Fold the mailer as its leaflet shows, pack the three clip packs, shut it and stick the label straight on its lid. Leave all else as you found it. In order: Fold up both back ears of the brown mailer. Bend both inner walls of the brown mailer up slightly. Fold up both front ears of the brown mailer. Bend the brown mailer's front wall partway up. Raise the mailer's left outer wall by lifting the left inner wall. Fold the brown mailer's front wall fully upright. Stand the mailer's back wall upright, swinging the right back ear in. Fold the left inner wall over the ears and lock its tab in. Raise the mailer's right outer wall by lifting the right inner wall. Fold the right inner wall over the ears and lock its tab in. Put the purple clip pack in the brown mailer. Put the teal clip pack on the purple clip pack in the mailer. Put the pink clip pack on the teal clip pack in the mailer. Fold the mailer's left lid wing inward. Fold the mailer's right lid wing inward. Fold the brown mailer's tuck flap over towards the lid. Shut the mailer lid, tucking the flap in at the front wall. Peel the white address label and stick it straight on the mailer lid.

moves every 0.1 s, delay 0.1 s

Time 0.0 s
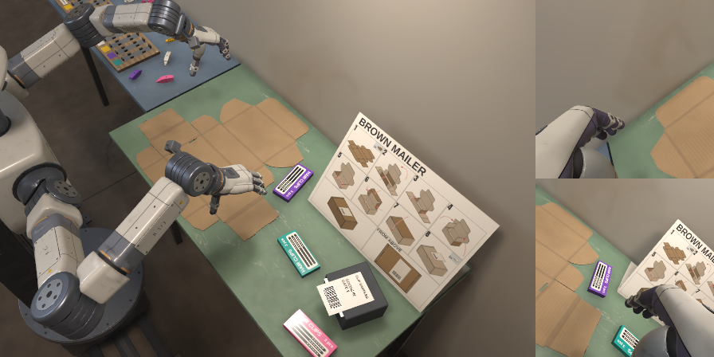C554 R476734407500600500578500562096t515488623i521606624m504606625r487607622l472604602e407706329 L454729517500600500422500438096t515512623i521394624m504394625r487393622l472396602e367712538

hold
R500499500 L500499500
R500496500e500496500 L500496500e500496500
R500491500e500491500 L500491500e500491500
R500487500e500486500 L500487500e500486500
R500483500e500482500 L500483500e500483500
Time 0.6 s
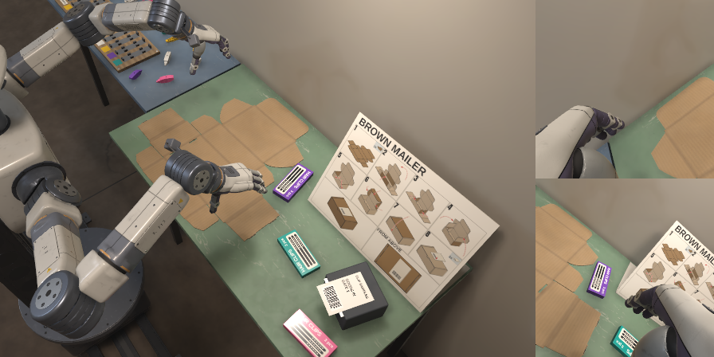C554 R476733407500600500578500562096t515488623i521606624m504606625r487607622l472604602e407704329 L455727517500600500422500438096t515512623i521394624m504394625r487393622l472396602e367710538

R500479500e500480500 L500479500e500480500
R500476500e501479500 L500476500e500478499
R500474500e501478501 L500474500e500476498
R500477500e500479500 L500477500e500478499
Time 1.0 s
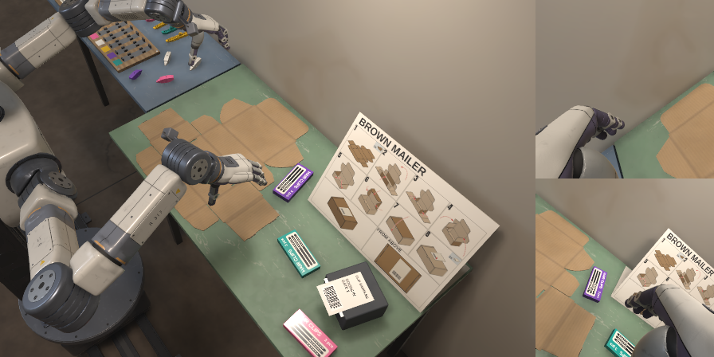C554 R476725407500600500578500562096t515488623i521606624m504606625r487607622l472604602e407696329 L455719517500600500422500438096t515512623i521394624m504394625r487393622l472396602e367701538

R500480500e500480500 L500480499e500480500
R500481500e500480500 L500480500e500480500
R500480500e500480500 L500479500e500480500
R500480500e500480500 L500481500e500481500
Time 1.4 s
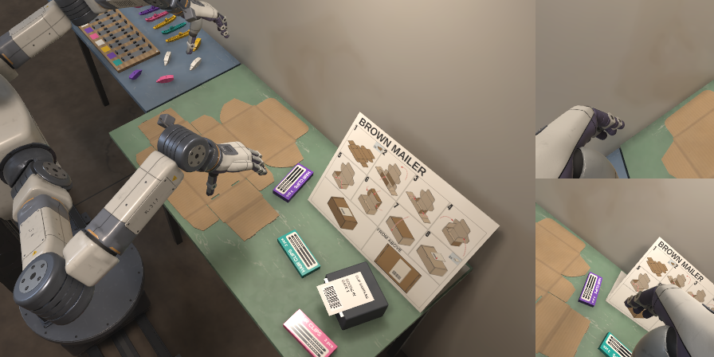C554 R476714407500600500578500562096t515488623i521606624m504606625r487607622l472604602e407687329 L455708517500600500422500438096t515512623i521394624m504394625r487393622l472396602e367692538

R500481500e500481500 L500482500e500481501
R500480500e500480500 L500480500e500480500
R500480500e500480500 L500480500e500480500
R500481500e500480500 L500481500e500480500
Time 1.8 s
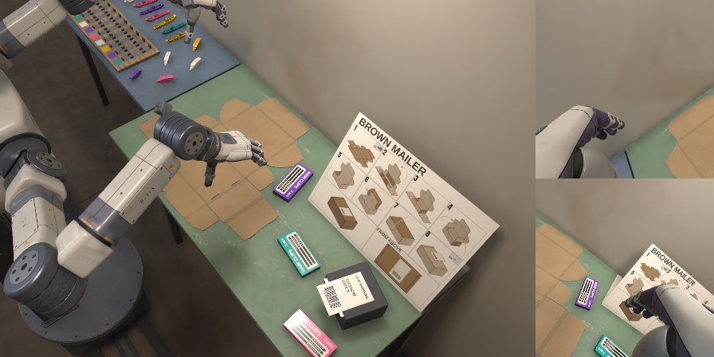C554 R476705407500600500578500562096t515488623i521606624m504606625r487607622l472604602e407678329 L455699517500600500422500438096t515512623i521394624m504394625r487393622l472396602e367683538

R500480500e500480500 L500480500e500480500
R500480500e500480500 L500479500e500480500
R500481500e500480500 L500480500e500480500
R500481500e500480500 L500481500e500480501
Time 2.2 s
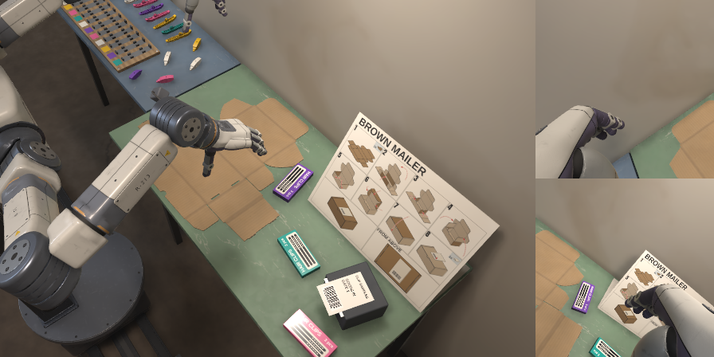C554 R476696406500600500578500562096t515488623i521606624m504606625r487607622l472604602e407669329 L455690517500600500422500438096t515512623i521394624m504394625r487393622l472396602e367674538

R500479500e500479500 L500480500e500479501
R500477500e500478500 L500478500e500478500
R500477500e500478500 L500477500e500478500
R500479500e500478500 L500478500e500478500
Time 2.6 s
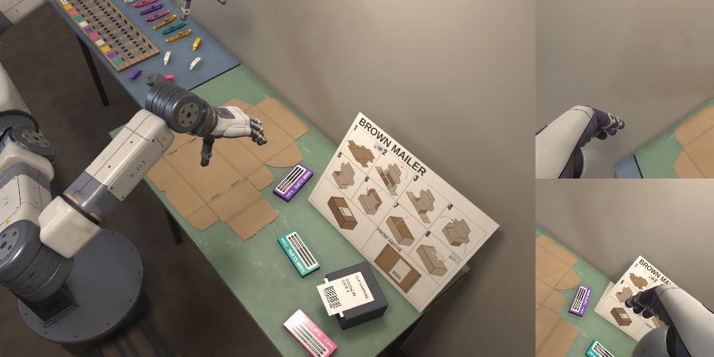C554 R476687406500600500578500562096t515488623i521606624m504606625r487607622l472604602e407660329 L455681517500600500422500438096t515512623i521394624m504394625r487393622l472396602e367665538

R500479500e500478500 L500479500e500479500
R500479500e500479500 L500479500e500479500
R500479500e500479500 L500480500e500479500
R500480500e500479500 L500480500e500479500
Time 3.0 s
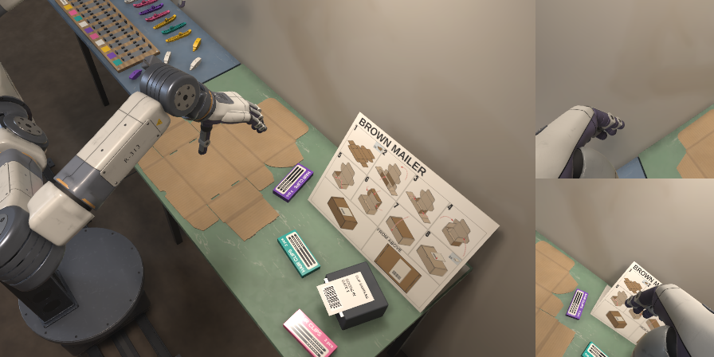C554 R476677406500600500578500562096t515488623i521606624m504606625r487607622l472604602e407651329 L454672517500600500422500438096t515512623i521394624m504394625r487393622l472396602e367656538

R500479500e500479500 L500479500e500479500
R500480500e500479500 L500479500e500480500
R500482500e500480500 L500482500e500481501
R500486500e499482499 L500487500e500483502
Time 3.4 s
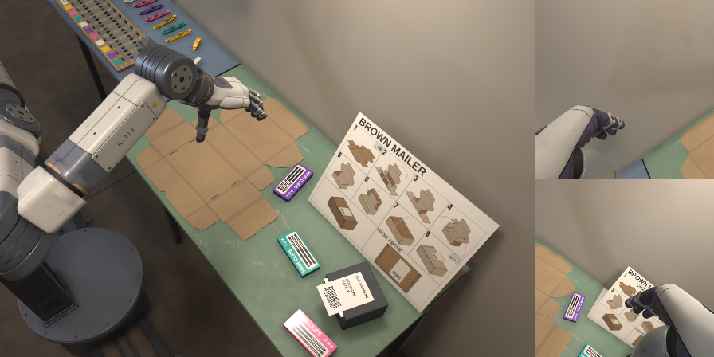C554 R476668406500600500578500562096t515488623i521606624m504606625r487607622l472604602e407641329 L454663517500600500422500438096t515512623i521394624m504394625r487393622l472396602e367647538

R500490500e500487499 L500491500e500489502
R500495500e500494500 L500495500e500495500
hold
hold
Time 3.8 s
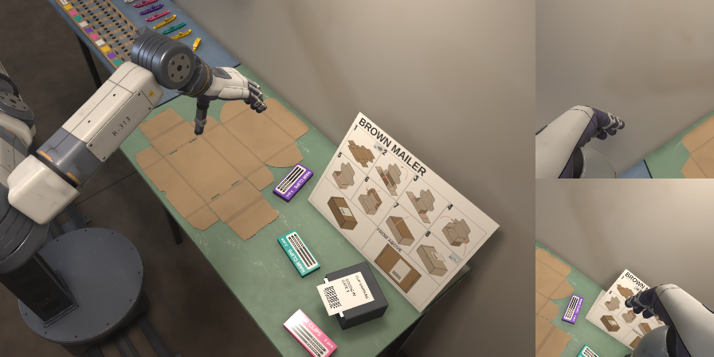C554 R476664406500600500578500562096t515488623i521606624m504606625r487607622l472604602e407636329 L454659517500600500422500438096t515512623i521394624m504394625r487393622l472396602e367642538

hold
hold
B500497500
B500488501
B500474503
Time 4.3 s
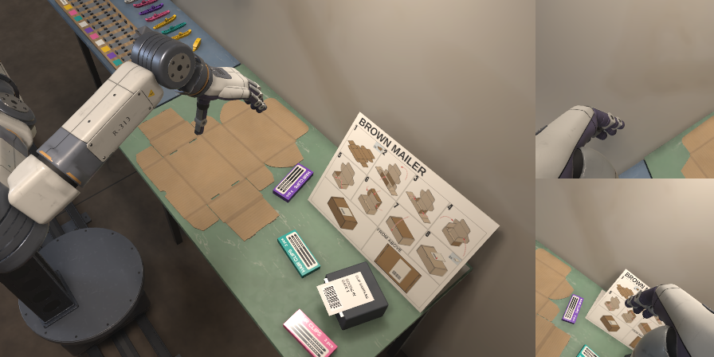C554 R476664406500600500578500562096t515488623i521606624m504606625r487607622l472604602e407636329 L454658517500600500422500438096t515512623i521394624m504394625r487393622l472396602e367641538

R503502497 B500461504
B500451505
B499443505
B499438506
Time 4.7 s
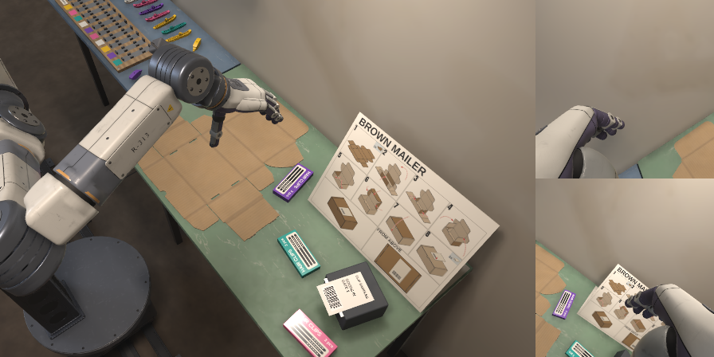C554 R486664397500600500578500563096t515488623i521606624m504606625r487607622l472604602e418636318 L463658507500600500422500437096t515512623i521394624m504394625r487393622l472396602e375642527

B499439506
B499441506
B499447505
B498457504
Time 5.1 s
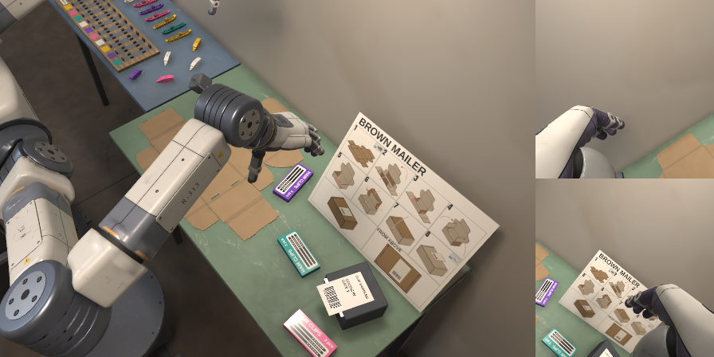C554 R501664380500600500577500564096t515488623i521606624m504606625r487607622l472604602e436636298 L476658490500600500423500436096t515512623i521394624m504394625r487393622l472396602e390641506

B499467503
B500479502
hold
hold
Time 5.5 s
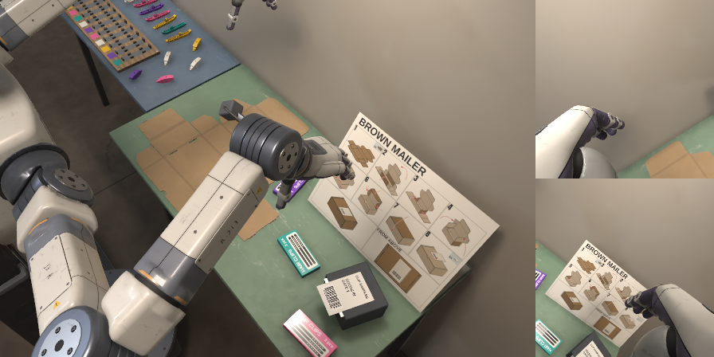C554 R514664366500600500576500565096t515488623i521606624m504606625r487607622l472604602e447636287 L488658476500600500424500435096t515512623i521394624m504394625r487393622l472396602e398641494

hold
hold
hold
hold
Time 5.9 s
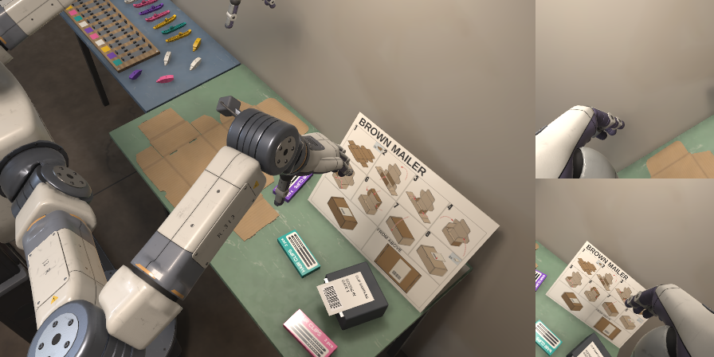C554 R512664368500600500576500565096t515488623i521606624m504606625r487607622l472604602e447636287 L486658478500600500424500435096t515512623i521394624m504394625r487393622l472396602e398641495

hold
hold
hold
hold
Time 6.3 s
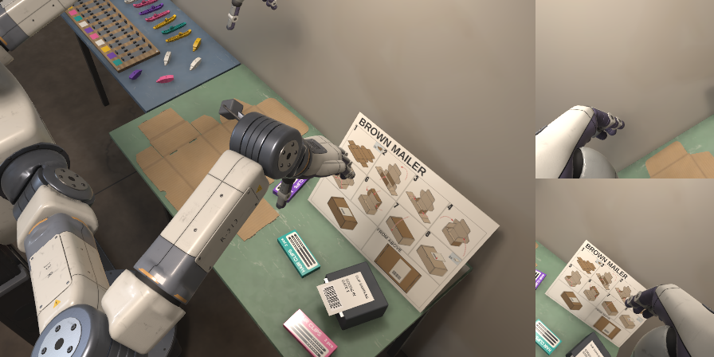C554 R513664367500600500576500565096t515488623i521606624m504606625r487607622l472604602e447636287 L487658477500600500424500435096t515512623i521394624m504394625r487393622l472396602e398641495

hold
Li499500500m500508500r500502501
Li497500500m500530494r500525500l501510505
Li495500500m501553474r501555484l504540505
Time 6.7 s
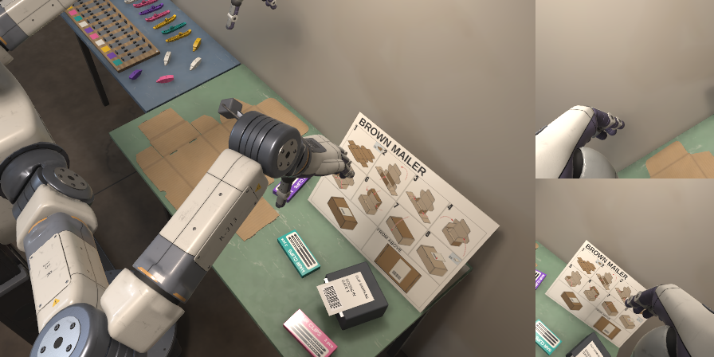C554 R513664367500600500576500565096t515488623i521606624m504606625r487607622l472604602e447636287 L487658477500600500424500435096t515512623i521394624m504394625r487393622l472396602e398641495

Li495500500m502551453r502560458l507562484
Lm502530457r502539446l506552457
Lm501510475l503525456
Lm500501492l500503473
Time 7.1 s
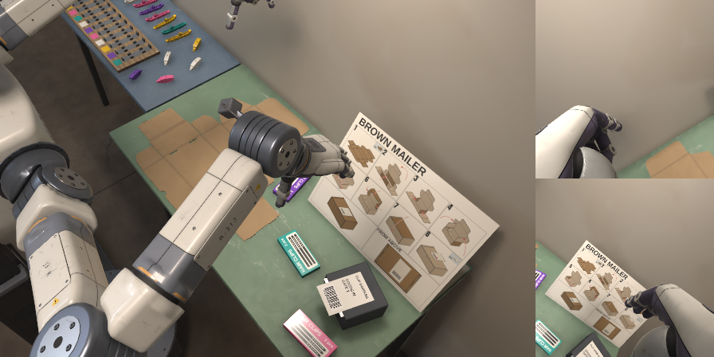C554 R513664367500600500576500565096t515488623i521606624m504606625r487607622l472604602e447636287 L487658477500600500424500435072t515512623i515395624m506455583r489459583l478458588e398641495

Lm500501498r500499496l500500493
Lr500500499l501500498
Ri499500500m500493500r500499500 Ll501500498
Ri497500500m500467494r500480501l501492504
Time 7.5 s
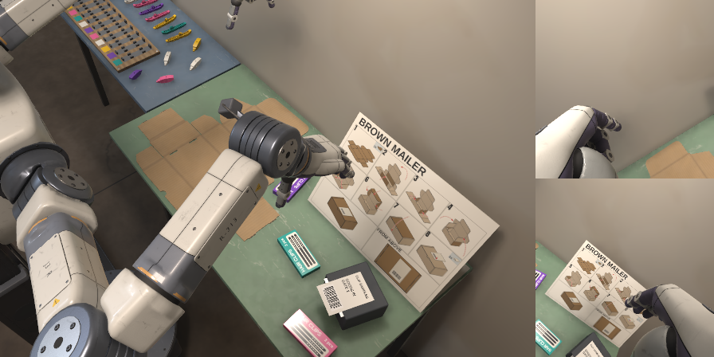C554 R513664367500600500576500565096t515488623i521606624m504606625r487607622l472604602e447636287 L487658477500600500424500435072t515512623i515395624m506457575r490460567l479462562e398641495

Ri495500500m501444473r501448487l503463506
Ri495500500m502449457r502437457l507439486
Rm501472460r502458447l506446460 Ll500500499
Rm501492478r502485460l505473455
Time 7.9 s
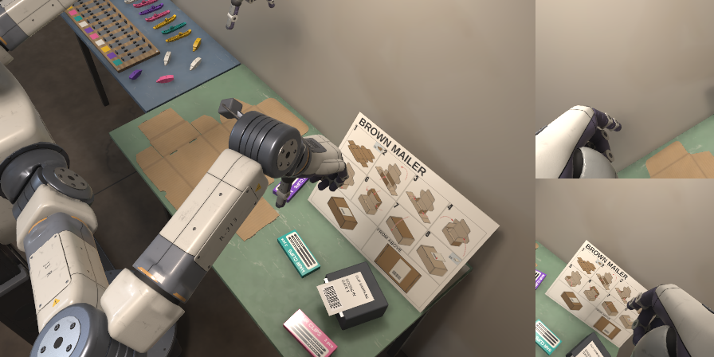C554 R513664367500600500576500565073t515488623i516605624m505547592r489545595l476552600e447636287 L487658477500600500424500435072t515512623i515395624m506457575r490460566l479461560e398641495

Rm501498492r501499487l501496473
Rm500499495r500500498l500500491
Rr500500498
Rm500500497r500500498l500500498
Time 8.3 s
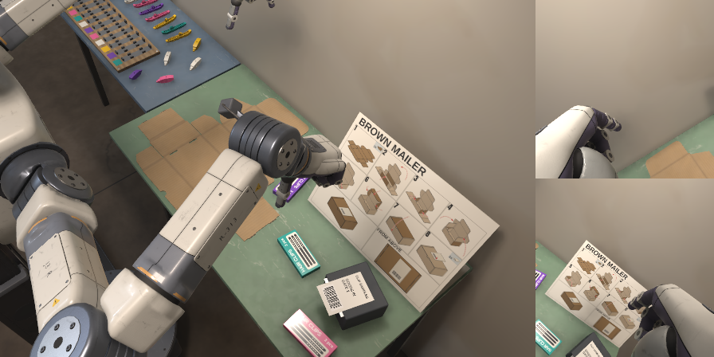C554 R513664367500600500576500565072t515488623i515605624m506543576r490540570l479539563e447636287 L487658477500600500424500435072t515512623i515395624m506457575r490460566l479461560e398641495

R500502501500499500500t500505502i500490502r500500497l500501497 L499502500500501500500t500495502i500510502
R498509507500496500500t500512501i500483498 L496510503500504500500t500488501i500517498
R496519515501492500500t500511501i500484497 L491520506500508499500i500516497
R494531525502487500500t500511499i500487489 L486532511500513498500t500489499i500513489
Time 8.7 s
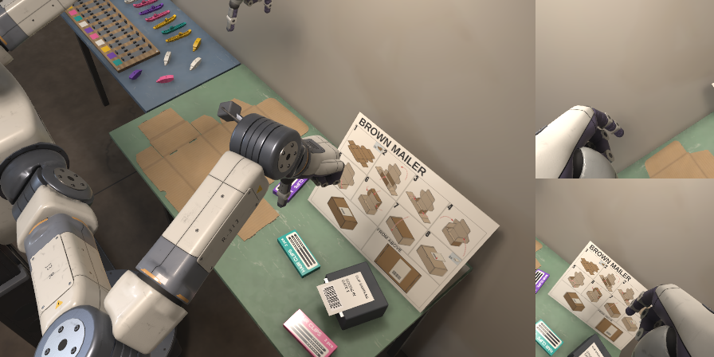C554 R512666368500600500574500567061t515493624i515595625m506544574r490540567l479539560e448637287 L486660477500600500422500437061t515507624i515405625m506457575r490460566l479461560e397643496

R492539532502483500500t500510494i501488485 L482542515499517498500t500490494i501512485
R491546537502481500500t500512487 L478549516499519498500t500488487
R490549539503480499500t500512484i500497493 L477552516500521497500t500488484i500503493e462539533
R490549538503479499500t500508491i499501500 L477552515500521497500t501492491i500499500e459537528
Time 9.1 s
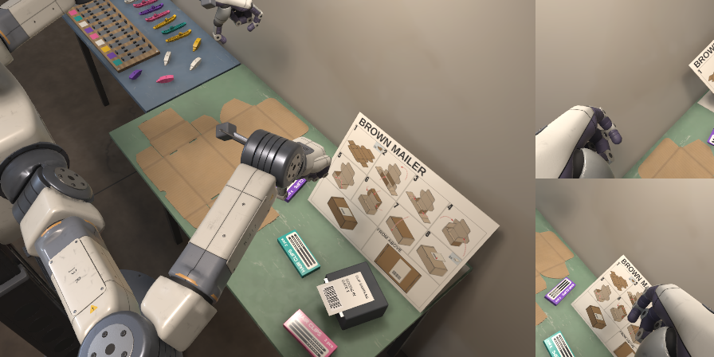C554 R509682381499600503556498583037t516509619i516577609m506544574r490540566l479539560e456647289 L479677483503600500410503457037t516491619i516423609m506457575r490460566l479461560e386658510

R489550538503479500500t500505499i501494498m500500499r500500499l500500499 L476552515499521498500t500495499i501506498m500500498r500499499l500499499e458538523
R491548537503479500500t500502497i500499499m501500500r500501500 L477551516499521498500t500498498i500501500m500500499l500499500e458536518
R491549538503479500500t500502499i500498499m500500499r500500499 L478553517499521497500t500497498i501504498r500500499e458533514
R490549539503479500500t501509495i501493498m500500497r500500497l501500498 L478553516499521497500t501491495i501507498m500500497r500500497l501500498
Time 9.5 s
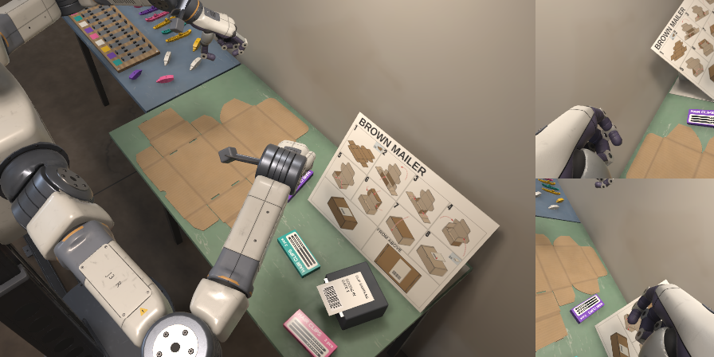C554 R505703398498600507528494596027t516517610i516574607m506544574r490540566l478539559e468666296 L469700489507600498401506487027t516483610i517426607m506457573r490460566l478461559e368674521

R490549539503479499500t500500498i500501500m499500500r500500501l501500500 L477552516500521498500t500500498i500498500m500500501r500500501l501500500
R490549538503479499500r500500501 L476552516500521498500
R490549538502480499500m500500502 L477552516500521497500r500500502
R490549539502479499500 L477552517500521497500
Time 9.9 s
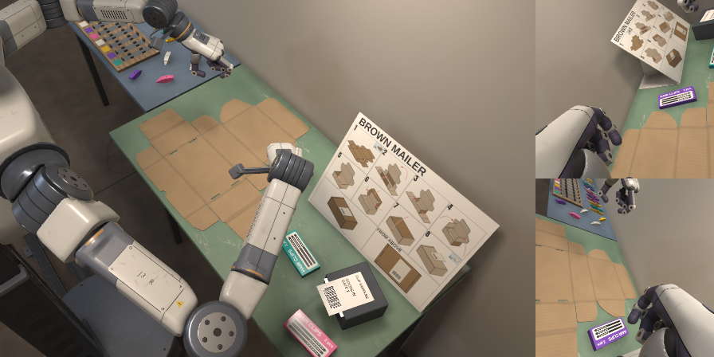C554 R499728417496599511492489599025t516519606i516575607m506543574r490540566l479539559e475690311 L457726497510599494403511523025t516481607i516425607m506457574r490460566l479461559e352686523

R491549538503479500500t500499500 L477551517500521497500t500501500
R491549538503479500500 L477552517500522497500
R491548538503480499500 L478552516500521497500
R491546537503480499500e499522549 L479550514500520498500
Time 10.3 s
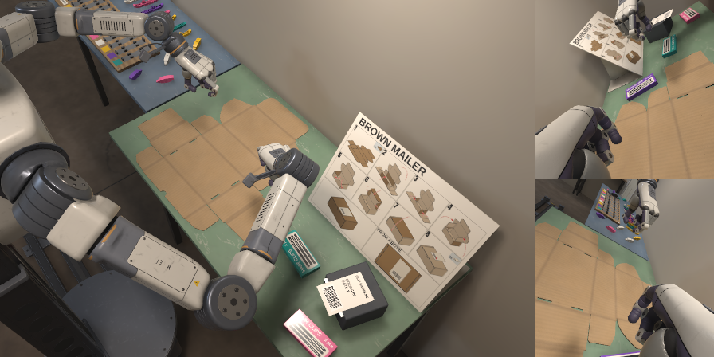C554 R495749434492599513462485591027t516517606i516576607m506544574r490540566l479539559e477708331 L447748504512599491416515551027t516482607i516424607m506457574r490460566l479461559e342696521

R491542533502482499500 L481545513500519498500
R494533526502486499500 L485534511500515498500
R495523518502490499500 L489524507500511498500
R498511508501495499500 L494512504
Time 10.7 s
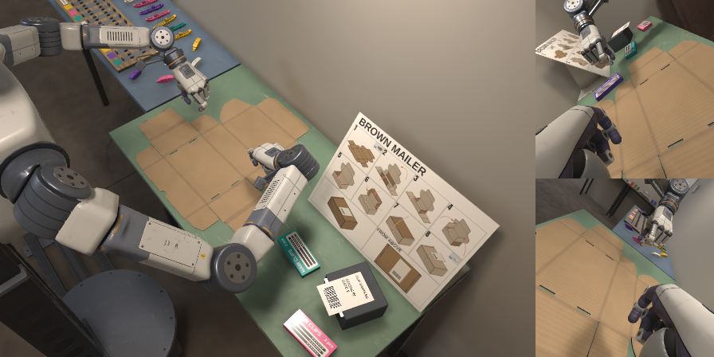C554 R491766447489598513441483579027t516517606i516576607m506544574r490540566l479539559e475716351 L440766509512598487431518570027t516482607i516424607m506457574r490460566l479461559e343705517

R499503502 L498504501501502500500
hold
hold
R501510500 L500510501
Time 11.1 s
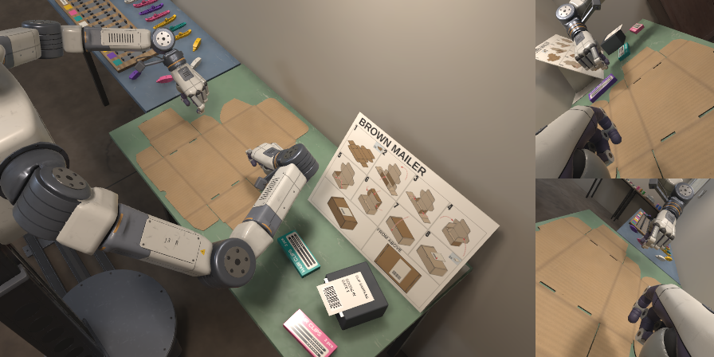C554 R491767448489598514438483577027t516517606i516576607m506544574r490540566l479539559e475717355 L439768509512598487434518573027t516482607i516424607m506457574r490460566l479461559e343706516

R500521501 L499521502e504505496
R498533503 L498533502e507510493
R498539503 L498538503
R498532502 L498532501
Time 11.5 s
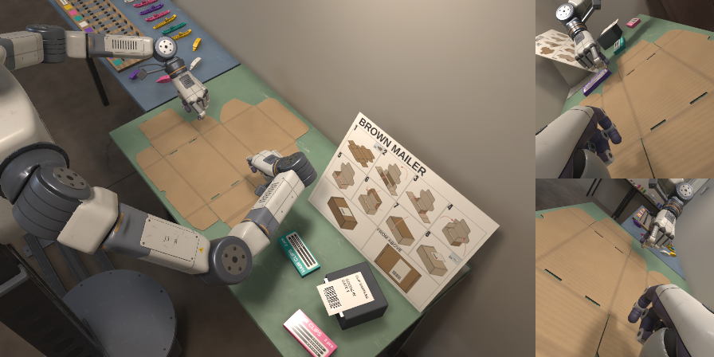C554 R490778449489598514439483577027t516517606i516576607m506544574r490540566l479539559e473720357 L438778510512598487434518573027t516482607i516423607m506457574r490460566l479461559e345709515

R499519501 L499520501
R500510499 L500510500
R500506499 L500507499
R500506500
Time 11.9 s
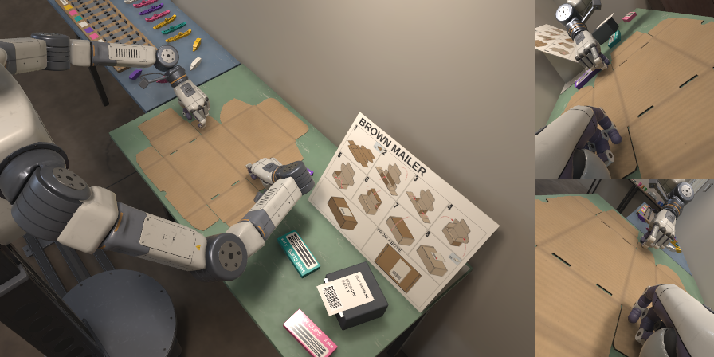C554 R490785449490598514439483577027t516518606i516576607m506544574r490540566l479539559e470722361 L438785511512598487434517573027t516482606i516423607m506457574r490460566l479461559e348713511

hold
hold
Rt501498501 Lt500501500
hold
R499503502 L501504498
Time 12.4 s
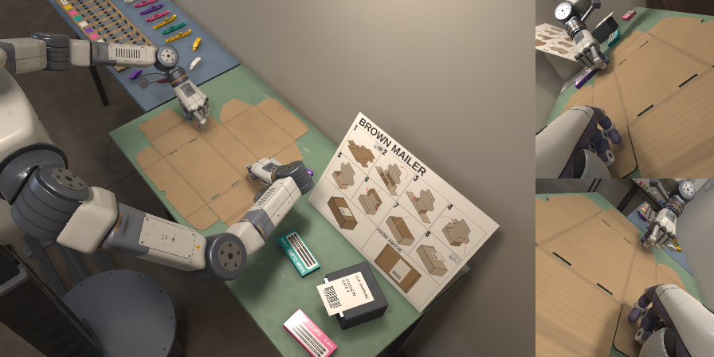C554 R490785449490599514439483577026t515518606i516576607m506544574r490540566l479539559e471722361 L438785511512599488433517573027t516482606i516423607m506457574r490460566l479461559e348713511

R497501503 L503502496t501502501
R496501504t501499500 L504502495t501502501
R495502505 L505502494
R495502506t501500500 L505503493
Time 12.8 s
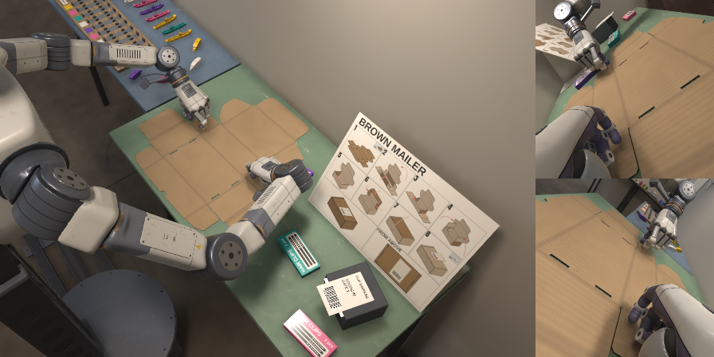C554 R490785450490599513439483577028t516517607i516576607m506544574r490540566l479539559e470722361 L439785510512599488433517573028t516483607i516423607m506457574r490460566l479461559e348713511

R495502506 L504503493
L502503496
R498501502 L502502497t500499499
R498499502t500502499 L502500497t500498499
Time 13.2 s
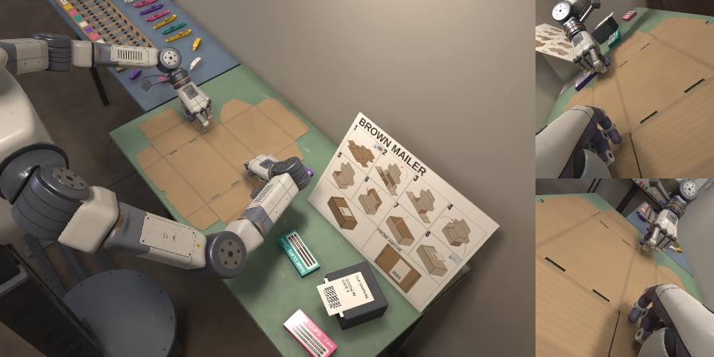C554 R488785452490599513439483577029t517516607i516576607m506544574r490540566l479539559e470723362 L440784508512599488433517573030t516485607i516423607m506457574r490460566l479461559e349713511

R498496502 L502497497
R497492503t499503499 L502493496t500497499
R496489503 L502489496
R495487504 L504486494
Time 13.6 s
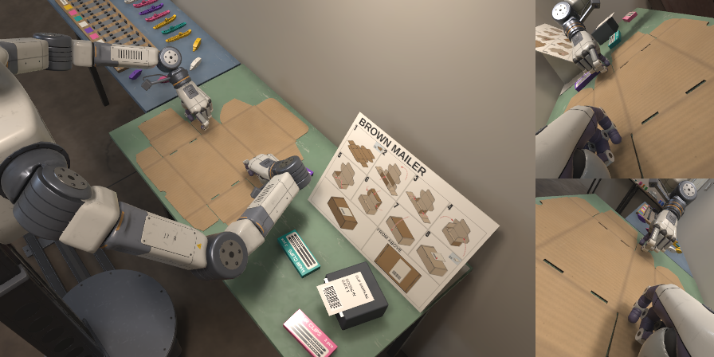C554 R488783452490599513439483577029t518515607i516576607m506544574r490540566l479539559e470723361 L440784508511599488433517573030t517485607i516423607m506457574r490460566l479461559e348713512

R494486506t499504498 L505486493t499496498
R493485509t499504498 L507485491t499495498
R491485511 L509485489t499495497e502493504
R488486514t498505497 L512485485
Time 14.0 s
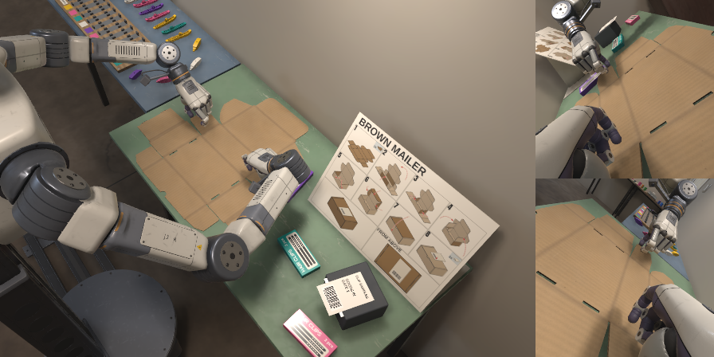C554 R487778453490599513439483577029t517515607i516576607m506544574r490540566l479539559e471721360 L441779507512599488433517573030t517485608i516423607m506457574r490460566l479461559e347711513

R486488516e503497506 L514488482t499495498
R484492519t498505498 L517492480t499496498
R485498520501499502500t498502499 L517498480498500500500
R485504520505500505500 L517505481495500497500t500501500
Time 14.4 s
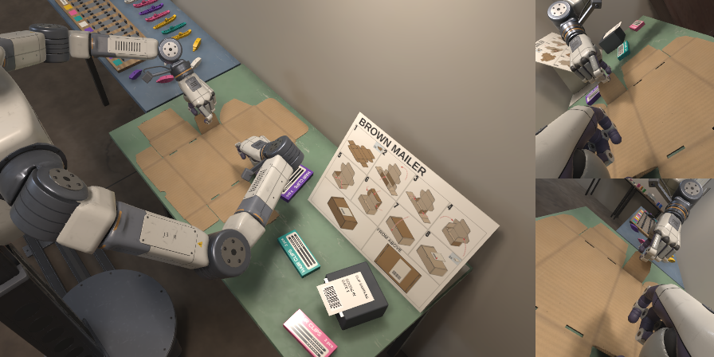C554 R482770458490599514439483577024t516521605i516576607m506544574r490540566l479539559e473720362 L446770501512599488433517573024t516479605i516423607m506457574r490460566l479461559e349708514

R485510520509500508500t499498501 L516510482491500493500t500503501
R486513518511500510500t500495502 L515513483488500490500t500505502
R487511518512500511500t500495502 L515512484487500489500t500506502
R490510513511500508500t500496501 L511511488490500491500t500504501
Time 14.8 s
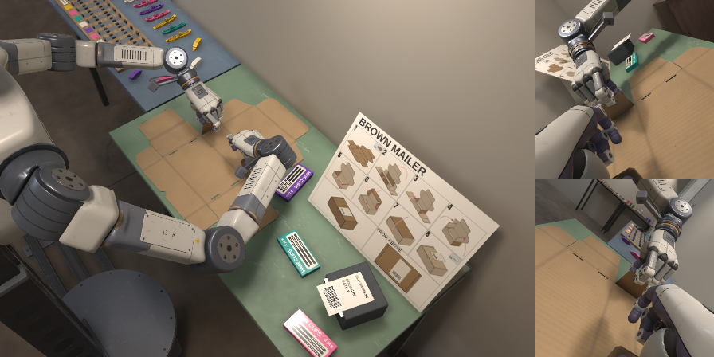C554 R475772467481595524441469574024t515520605i516576607m506544574r490540566l479539559e468724366 L453772493521595477435531570025t516480605i516423607m506457574r490460566l479461559e353714510

R492514507508500506500 L505514491493500493500
R496517504t501498500 L503517495
R498517502500500500500 L502517498500500500500
R500511502 L502511500
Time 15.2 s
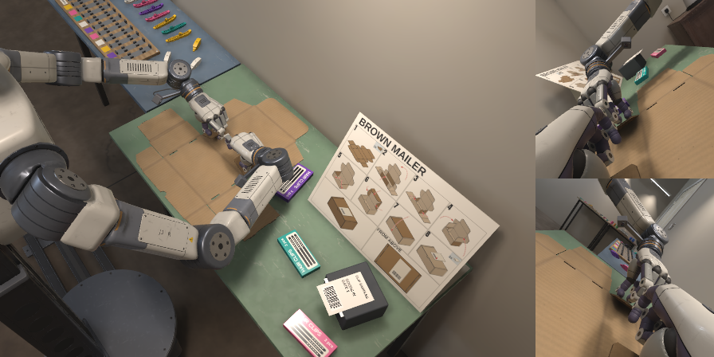C554 R471778471472589535444455570028t515517606i516576607m506544574r490540566l479539559e463728371 L457778488531589467440545566028t516483606i516423607m506457574r490460566l479461559e356721503

R501503499 L500504500e501497502
R504492494498500499500 L495493505502500502500
R510484488496500497500 L490483512503500503500
R516473483495500496500 L485472519505500504500t501501500
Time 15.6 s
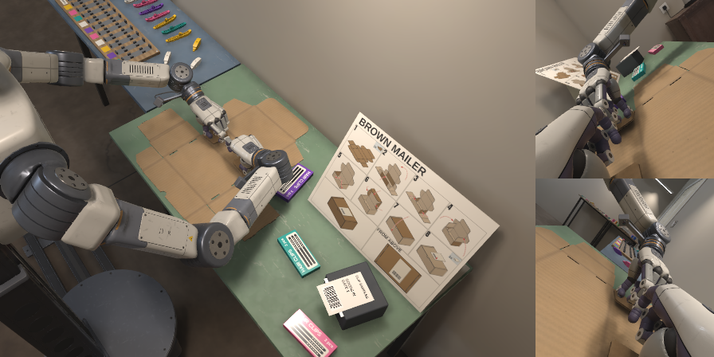C554 R472779470473590533444457571028t516517607i516576607m506544574r490540566l479539559e463728371 L456779489529591469439542567028t516483607i516423607m506457574r490460566l479461559e356720504

R519468476494500495500 L479468522506500505500
R518474467494500495500t500501500e519484469 L471474524506500506500t501500500
R516486460494500496500 L464486523505500505500t500499500
R513499456495500497500 L459500520504500504500
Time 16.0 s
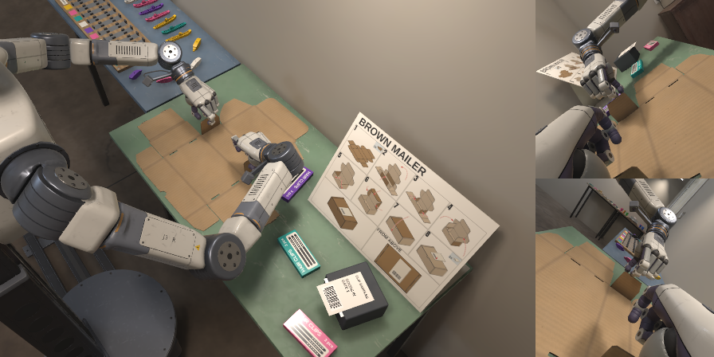C554 R480768460480595526441468574028t516517607i516576607m506544574r490540566l479539559e470723360 L447768499522595477436532570029t516484607i516423607m506457574r490460566l479461559e346712513

R510509454496500497500 L456510518503501504500e466491507
R509513453496499497500 L456513518503501503500e467491505
R510514453496499498500 L455513517503500503500e467492503
R510513454497500498500 L456513517503500503500e468492501
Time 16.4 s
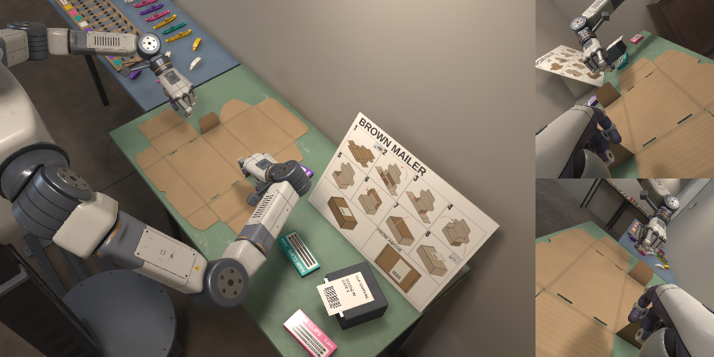C554 R485769442485597520440475576027t516517607i516576607m506544574r490540566l479539559e472720344 L430769506517597482435525571028t516483607i516423607m506457574r490460566l479461559e331707516

R509512456497500498500 L458512516503500503500
R507511463497500498500 L465510514502500503500
R505507474498500498500 L475507510501500502500
R503504486 L487505506501500501500
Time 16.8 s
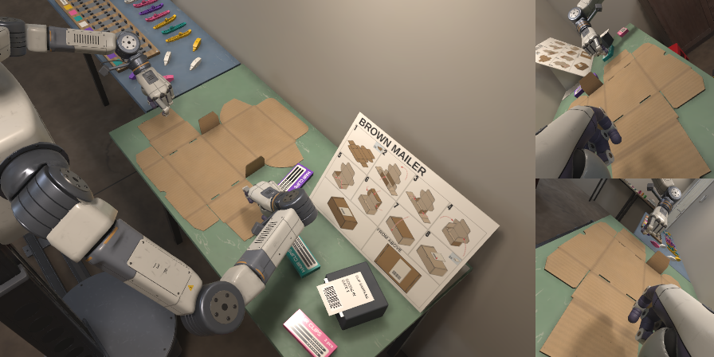C554 R489775421488598515439481577027t516517607i516576607m506544574r490540566l479539559e470717331 L410775514513598486433519572028t516483607i516423607m506457574r490460566l479461559e318704516

R501502495499500500500 L496502502
hold
hold
R500514501 L501514499
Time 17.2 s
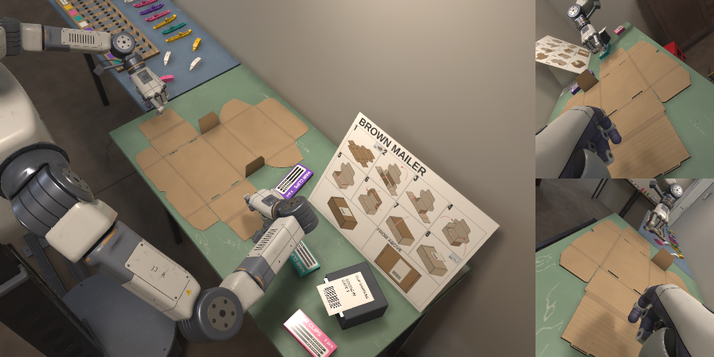C554 R490776417489598514439482577027t516517607i516576607m506544574r490540566l479539559e470716328 L406776515512598487433518572028t516483607i516423607m506457574r490460566l479461559e316703516

R500527502 L501527498
R499524503 L502524498
R499512503 L502513498
R497505503 L502505497
